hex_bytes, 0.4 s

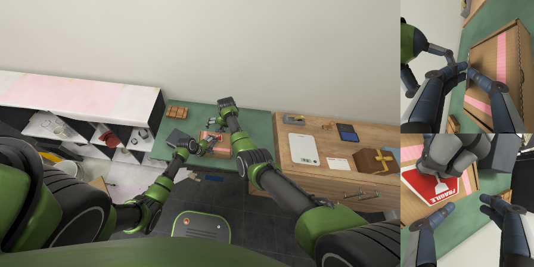R 77 839 539, -48 87 15, -83 -50 25, 45, tips 0 -32 146, 12 31 147, -12 31 147. L 87 851 460, 69 37 62, -2 87 -50, 0, tips 0 6 145, 12 -7 146, -12 -6 147. Base. Camera 984, 0 86 51, 100 0 0

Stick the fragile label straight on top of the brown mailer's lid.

88D73E9288017FC80DA358008008008008008008008008008018C47F0800800800FFF800800800800800800800800800800800800
